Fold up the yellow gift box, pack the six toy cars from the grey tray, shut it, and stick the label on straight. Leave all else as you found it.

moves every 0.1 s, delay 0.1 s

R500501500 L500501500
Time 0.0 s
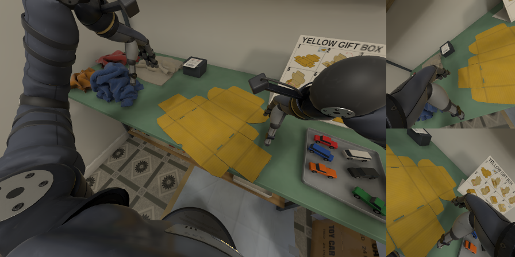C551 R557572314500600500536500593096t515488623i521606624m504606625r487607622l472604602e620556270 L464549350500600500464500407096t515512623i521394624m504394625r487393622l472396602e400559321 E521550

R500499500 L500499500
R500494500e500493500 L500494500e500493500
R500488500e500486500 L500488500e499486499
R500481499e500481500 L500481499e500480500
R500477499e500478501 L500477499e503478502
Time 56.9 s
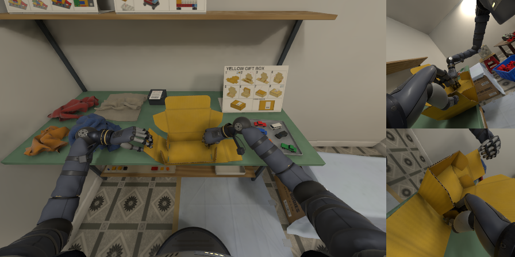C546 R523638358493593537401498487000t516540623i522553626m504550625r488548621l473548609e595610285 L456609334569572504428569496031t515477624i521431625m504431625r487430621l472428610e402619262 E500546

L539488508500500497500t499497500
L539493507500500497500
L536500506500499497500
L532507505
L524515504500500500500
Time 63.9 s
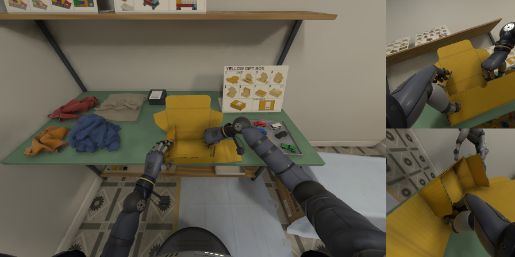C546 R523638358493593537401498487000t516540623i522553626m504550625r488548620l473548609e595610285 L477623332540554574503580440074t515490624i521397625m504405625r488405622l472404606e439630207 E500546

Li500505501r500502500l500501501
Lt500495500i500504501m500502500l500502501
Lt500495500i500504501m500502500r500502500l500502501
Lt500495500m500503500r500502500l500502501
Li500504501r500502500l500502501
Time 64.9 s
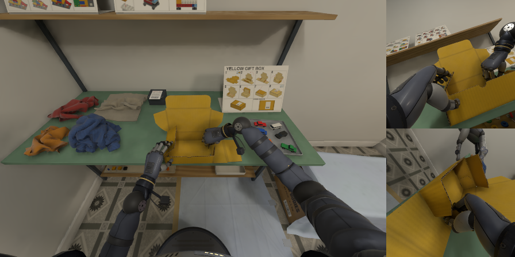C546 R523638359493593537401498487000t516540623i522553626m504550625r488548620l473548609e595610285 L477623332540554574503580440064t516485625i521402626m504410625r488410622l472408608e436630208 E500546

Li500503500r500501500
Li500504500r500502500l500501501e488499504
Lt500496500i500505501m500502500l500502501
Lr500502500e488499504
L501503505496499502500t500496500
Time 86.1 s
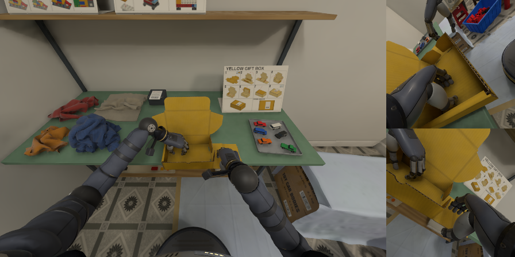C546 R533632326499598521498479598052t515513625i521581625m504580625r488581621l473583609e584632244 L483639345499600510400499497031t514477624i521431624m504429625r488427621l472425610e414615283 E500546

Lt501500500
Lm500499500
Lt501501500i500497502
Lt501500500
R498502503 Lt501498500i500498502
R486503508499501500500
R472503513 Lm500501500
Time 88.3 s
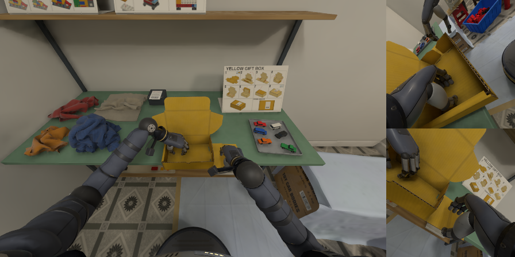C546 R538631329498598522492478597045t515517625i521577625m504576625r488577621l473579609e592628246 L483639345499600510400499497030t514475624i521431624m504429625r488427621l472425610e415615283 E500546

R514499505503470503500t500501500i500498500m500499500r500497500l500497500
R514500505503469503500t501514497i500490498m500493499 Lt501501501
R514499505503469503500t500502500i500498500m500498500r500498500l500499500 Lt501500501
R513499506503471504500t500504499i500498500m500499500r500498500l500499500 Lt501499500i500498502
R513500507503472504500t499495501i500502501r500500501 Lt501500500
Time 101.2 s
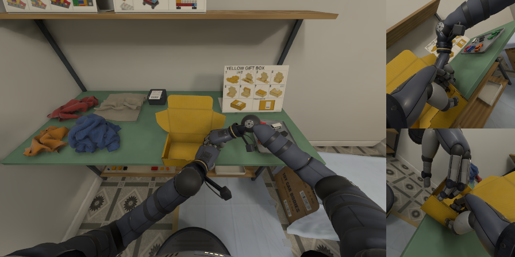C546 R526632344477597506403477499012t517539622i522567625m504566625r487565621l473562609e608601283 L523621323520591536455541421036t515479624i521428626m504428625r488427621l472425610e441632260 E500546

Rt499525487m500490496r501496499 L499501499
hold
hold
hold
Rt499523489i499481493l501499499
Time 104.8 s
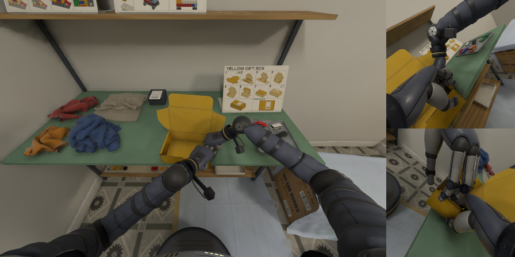C546 R524638344501600505400500505006t516542622i521563625m504562625r487561622l473561609e604598289 L520625324526590534444543429037t515479624i521428626m504426624r488427621l472425610e429630262 E500546

Rr501500500 L498524503
Ri500498499 L498524503
Rt501501500i500497499m500497499r500501500l500499500 Lm499504504
Lm499505504
Rr500499500 Lm499506505
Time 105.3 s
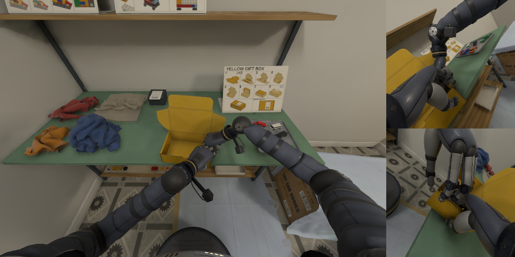C546 R524638345501600506400500505007t515541622i521564625m504562625r488562622l473561609e604598290 L519626325528589537445546430038t515479624i521428626m504424623r488427621l472425610e427631260 E500546

Ri500498500r500499500 Lm499507505
Rt501500500
L499524504493499504500m499507504
Rr500499500 Lm499507503
Lm500508503
Rt500504499i500496499 L499523505
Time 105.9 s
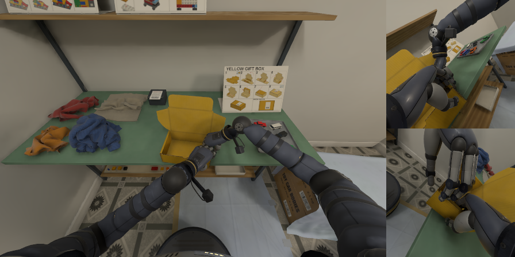C546 R524638345501600506400500505007t516540623i521563625m504562625r488561622l473560609e604598290 L519625325528589537445546431037t515479624i521428626m504425625r488427621l472425610e428631260 E500546

Rt501514495i500490497m501495498r500497499 L499513504m500509503
Rt503525487i500484494m501491496r500495498 L499501502493500504500
Rt503527485i499482493m501490496 L500490501m499508501
Rt503527486i499482493m500489496r501495498l500499500 L497481500496501502500m499505500
L482473501498504501500m500500498
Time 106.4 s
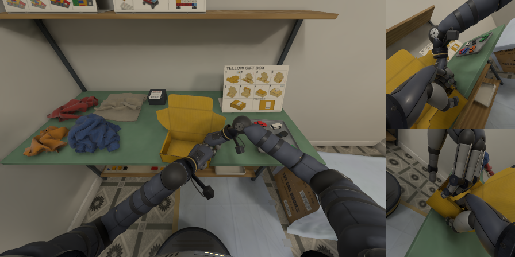C546 R524638344501600505400500505003t517543622i521562625m504561625r487560621l473560609e604598288 L519621324525591532443541429034t515479624i521428626m504433628r488427621l472425610e429630262 E500546

Rt503527486r501496499 L464474507498508502500m500495498
Rt503527485r500497499 L455484517496516504500m501495498
L454493525495523506500m500496499
L453497529495526506500m500498499
L452497529495527506500
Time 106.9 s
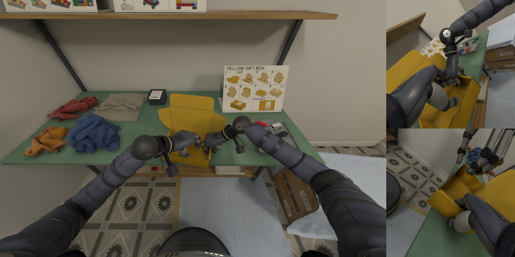C546 R525638344501600505400500505003t517543622i521562625m504560625r488559621l472559609e604598289 L497612332525595518420531449036t515479624i521428626m504428626r488427621l472425610e405612277 E500546

L451499525497527506500
L451503520500527506500e480475507
L452507516502528505500
L453508513503528504500
L457512512503525504500
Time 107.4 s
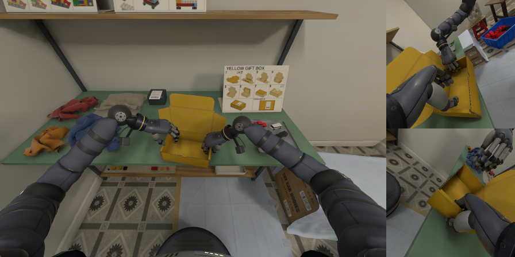C546 R524638344500600505400500505003t517543622i521562625m504560625r487559621l472559609e604598289 L470613342521597507403522495036t515479624i521428626m504427625r488427621l472425610e393599281 E500546

L464517511503522504500
L478522509502514503500
L492524507
L499521504
Rt502527485m501490495 L500514502
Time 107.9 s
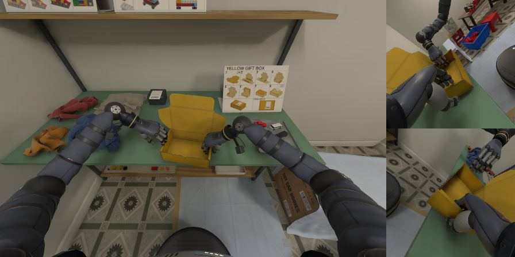C546 R524638344500600505400500505003t517543622i521562625m504560625r487559621l472559609e604598289 L460622346519598505403518516036t515479624i521428626m504427625r488427621l472425610e394598283 E500546

L499512501
L498515501500500501500
L497518501i501500500
L497522501
L497522500m500501502
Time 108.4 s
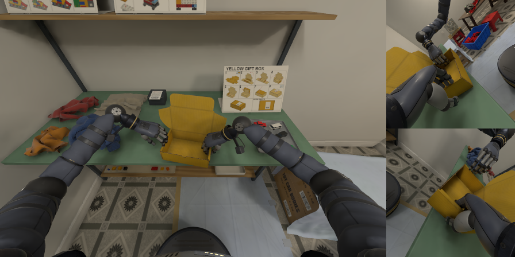C546 R524638344500600505400500505003t517543622i521562625m504560625r487559621l472559609e604598290 L460624348522597507403520517037t515479624i521427625m504426624r488427621l472425610e394599283 E500546

L497519500
L499501500m500502503
L500480500
L491469500499496502500i500502500m501503502
R501501501t501526486 L478468499500491500500m500501500
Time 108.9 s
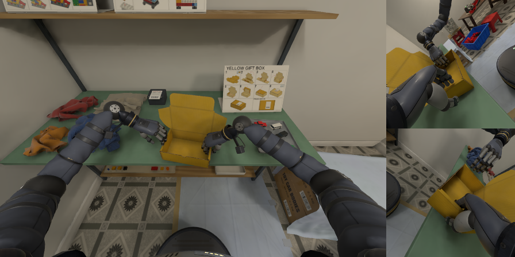C546 R524638344500600505400500505003t517543622i521562625m504560625r488559621l472559609e604598288 L460618346520598505403519516036t515479624i521428626m504428626r488427621l472425610e395598283 E500546

R504501510501499500500 L476480497500485498500i499500500m500500499
R507501521500497500500 L483491497500480497500
R510502527500496500500 L489498498499478496500i500499500m500499499
R511501528500496500500 L491500498499478496500
R511501527500496500500 L492501498500477496500
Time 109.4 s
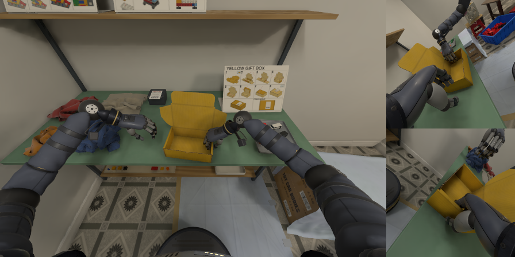C546 R528638353500600505400500501003t517543622i521562625m504560625r487559621l472559609e602597292 L450610346522597511404523484036t515479624i521428625m504428625r488427621l472425610e385594274 E500546

R510502526500496499500 L492501497500477496500
R506501517501497499500 L493502497500477496500
L493503498500477496500e485492474
R500501501 L493502498500477496500
L493501497500478496500
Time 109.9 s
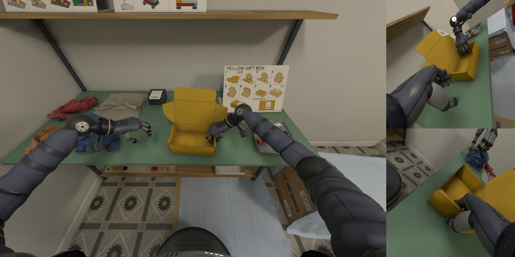C546 R531638362500600505400500495003t517543622i521562625m504560625r487559621l472559609e597594297 L446610345522595521422529445037t515479624i521427626m504428625r488427621l472425610e377592259 E500546

L494502497500478496500
R500502500 L494503498500478496500
L496502499500485497500
hold
hold
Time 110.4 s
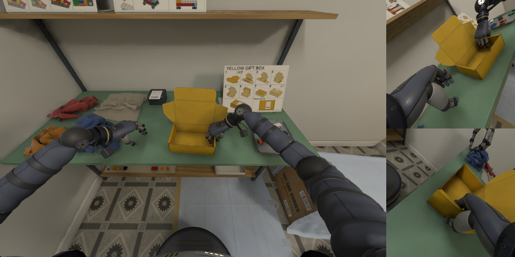C546 R531638362500600506400500495003t517543622i521562625m504560625r487559621l472559609e596594298 L443610344520594528446534423037t515479624i521427626m504428625r488427621l472425610e373590250 E500546

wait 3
L501501499
hold
hold
L500501500
hold
hold
B508500500
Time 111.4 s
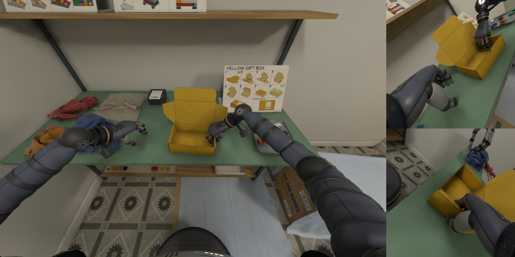C546 R531638362500600506400500495003t517543622i521562625m504560625r487559621l472559609e597594297 L443610344519594527446534423037t515479624i521427626m504428625r488427621l472425610e373590250 E500546

B523500500
B538500499
Rt500526486 B548500499
B551500500
B547500500
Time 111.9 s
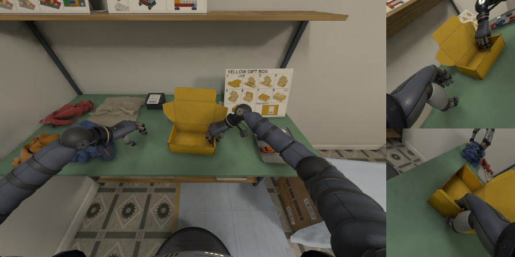C546 R531638362500600505400500495003t517543622i521562625m504560625r487559621l472559609e597594294 L443611344519594527446534423037t515479624i521427626m504428625r488427621l472425610e373590247 E500546

B536500500
B520500500
hold
L500499496
hold
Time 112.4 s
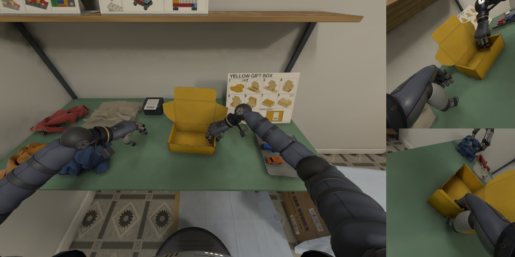C546 R531638362500600505400500495003t516543622i521562625m504560625r487559621l472559609e597594297 L443611344520594527446533423037t515479624i521427626m504428625r488427621l472425610e373590250 E500546

hold
hold
hold
hold
R500501500 B501500500
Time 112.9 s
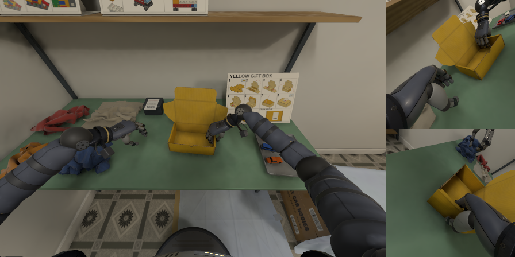C546 R531638362500600506400500496003t516543622i521562625m504560625r488558621l472559609e597594297 L443610344519594527446534423037t515479624i521427626m504428625r488427621l472425610e373590250 E500546

B509500500
R500501500 B520500500
B524500500
B516500499
hold
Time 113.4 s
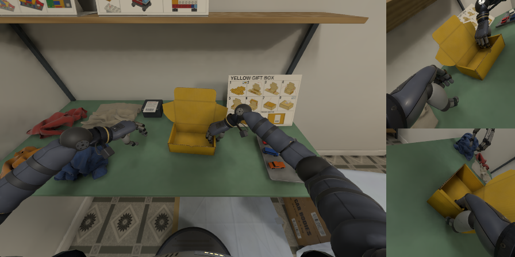C547 R531638361500600505400500495003t516543622i521562625m504560625r487559621l472559609e597594295 L443611344519594527446533423037t515479624i521427626m504428625r488427621l472425610e373590248 E500546

hold
hold
hold
hold
hold
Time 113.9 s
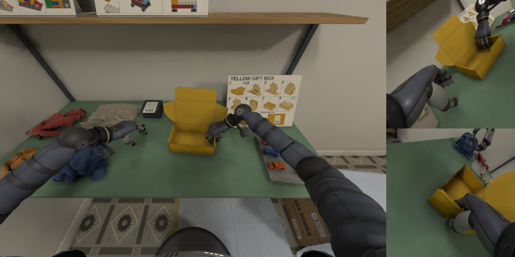C546 R531638361500600505400500496003t516543622i521562625m504560625r488558621l472559609e597594297 L443610344519594527446534423037t515479624i521427626m504428625r488427621l472425610e373590250 E500546

hold
hold
hold
Rt499524488i500483494m500491496r501498500
Rt499511495i500492497m500496498r500499500
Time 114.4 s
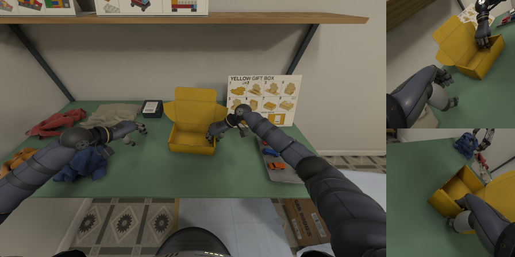C546 R531638362500600505400500496003t516543622i521562625m504560625r488558621l472559609e597594297 L443610344519594527446534423037t515479624i521427626m504428625r488427621l472425610e373590250 E500546

Rt500499500i500501500m500501500r500501500
Rt500498500i499502500m500502500r500502500l500502500
Rt500498500i500503500m500503500r500503500l500504500
Rt500497500i500504500m500504500r500504500l500505500
Rt499487501i500508500m500508500r500509500l500509500
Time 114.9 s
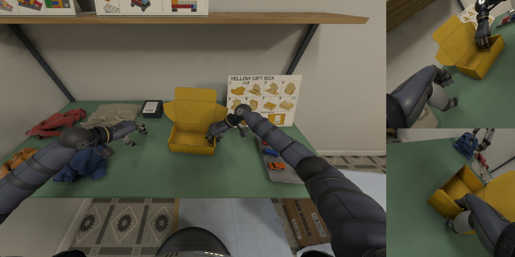C546 R531638362500600506400501496009t517540623i521565625m504563625r488561621l472562609e597594297 L443610344519594527446534423037t515479624i521427626m504428625r488427621l472425610e373590250 E500546

Rt499486501l500509500
Rt499488501i500503500m500503500
Ri500498500
Rr500501500
R500486499
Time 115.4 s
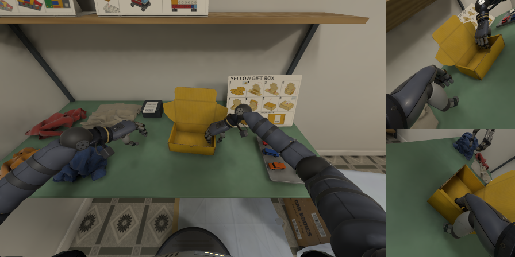C546 R531638362500600506400501496029t515526624i521570625m504569625r488569621l472571609e597594297 L443610344519594527446534423037t515479624i521427626m504428625r488427621l472425610e373590250 E500546

R500466497
R502453495
R504452493
R516461489
R531473484
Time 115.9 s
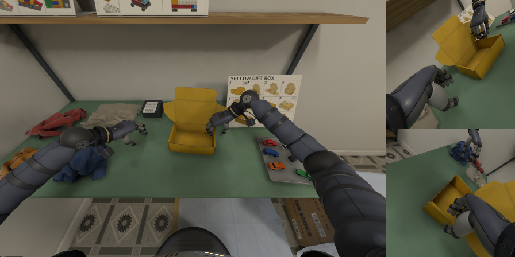C546 R534616358500600506400501496029t515525624i521569625m504569625r488570621l472571609e602587298 L443611344520594527446534423037t515479624i521427626m504428625r488427621l472425610e373590250 E500546

R541482480
R544486479
R531491485
R513497494
hold
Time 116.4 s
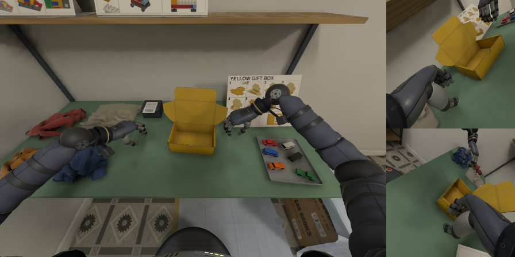C546 R550609351500600506400500496029t515525624i521569625m504569625r488570621l472571609e614584290 L443610344519594527446534423037t515479624i521427626m504428625r488427621l472425610e373590250 E500546

hold
hold
hold
Rt500499501i501501501
Rt500494502i500507502m500494497r500498499
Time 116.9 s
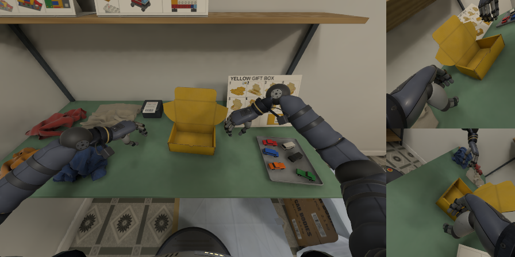C546 R550609350500600506400501496029t515525624i521569625m504569625r488570621l472571609e614584289 L443610344519594527446534423037t515479624i521427626m504428625r488427621l472425610e373590250 E500546

Rt500482502i498520502m501483484r501484491l502492498
Rt500471500i495529499m502475464r502472473l506474485
Rt500471497i495528496m502481460r502473453l507468467
Rt500479497m501492471r502488457l504478458
Rm501500485r501498477l501493469
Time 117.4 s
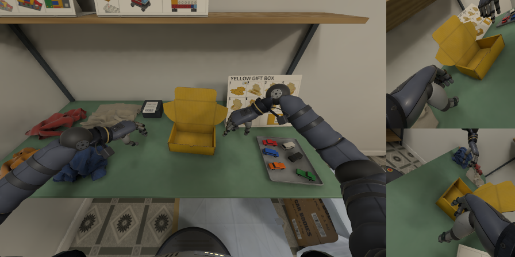C546 R550609350500600506400501496067t515492624i516604624m506543582r490539576l479538577e614584289 L443610344519594527446534423037t515479624i521427626m504428625r488427621l472425610e373590250 E500546

Rm500501493r500500494l500500486
Rm500500496r500500498
Rm500500498r500501496l500500496
Rr500500498l500500498
Rr500500498l500500498
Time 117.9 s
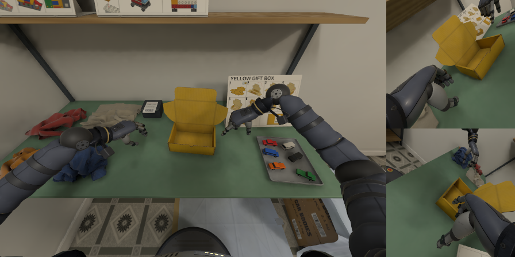C546 R550609350500600506400501496072t515488623i516605624m506544575r490540567l479539561e614584289 L443610344519594527446534423037t515479624i521427626m504428625r488427621l472425610e373590250 E500546

Rl500500499
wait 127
R512504494500511501500t500512502i499486502
R524508488500521502500t500517502i499482502e529497466
R531509484501525502500t500515501i500484501
R530509484501526502500t500510500i500488500
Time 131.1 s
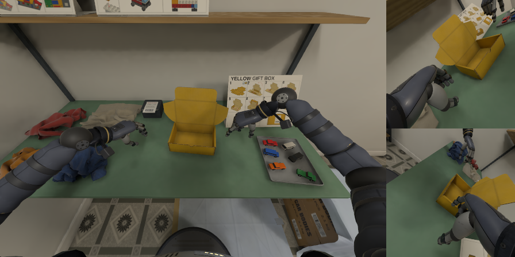C546 R555610348500600505401500511056t515498625i515594625m506544574r490540566l478539560e621584282 L443611344520594527446534423037t515479624i521427626m504428625r488427621l472425610e373590250 E500546

R529509485500526502500t500509499i500490500
R529510486500525502500t500510500i500495500
R529510486500525502500t500504500i500496500
R529510485500526502500t500503500
R529509485501526502500t500498500i500499500
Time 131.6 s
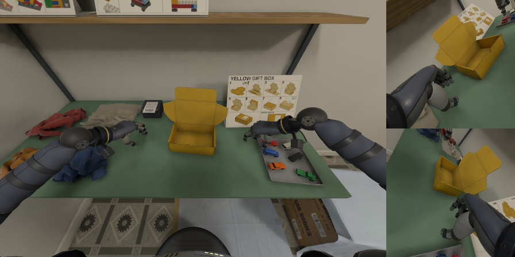C546 R573615339499600506420496559034t515513625i515580625m506544574r490540566l478539560e637573255 L443610344520594527446534423037t515479624i521427626m504428625r488427621l472425610e373590250 E500546

R529509485501525502500t500506499i501493499m500500499r500500499l500501499
R529509486500525502500t500502500i500499500m500500499r500501500l501500500
R529509486500525502500t500506500i500494500l501500499
R529510485500525502500t500499500i500503500m500500501r500500501l501500500
R529510485500526502500t500499500m500500501
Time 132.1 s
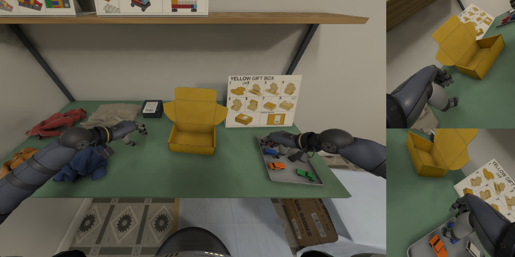C546 R587619333499600508451493587029t515516624i515576625m506544574r490540566l479539560e641556242 L443610344520594527446534423037t515479624i521427626m504428625r488427621l472425610e373590250 E500546

R528509485500526502500i500504500
R526508487500524502500
R517505492501515501500
hold
R501502500500501500500
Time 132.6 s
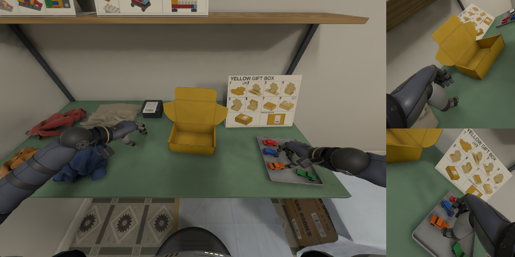C546 R600623326499600509490491599031t515515624i515579625m506544574r490540566l479539559e640541236 L443610344520594527446534423037t515479624i521427626m504428625r488427621l472425610e373590250 E500546

hold
hold
hold
R501515501499502500500
R502529502499504500500
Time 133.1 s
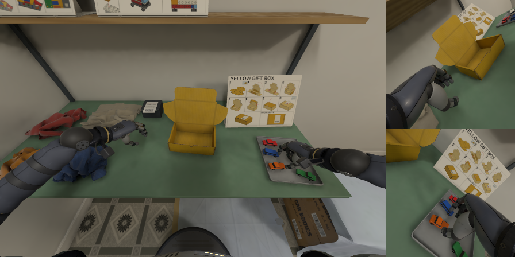C546 R601625326499600509492491599031t515515624i515579625m506544574r490540566l479539559e641543236 L443610344520594527446534423037t515479624i521427626m504428625r488427621l472425610e373590250 E500546

R501531502500503500500
R501525501
R500520500
R499516499
hold
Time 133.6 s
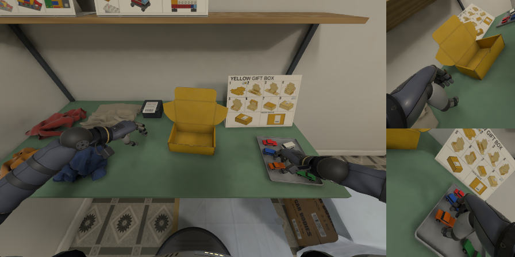C546 R601638326499600509495491599031t515515624i515579625m506544574r490540566l479539559e641552239 L443610344519594527446534423037t515479624i521427626m504428625r488427621l472425610e373590250 E500546

R500504500
hold
Rt500509500i500492500
Rt500513500i500488500
Ri500488500
Rt500511500i500489500
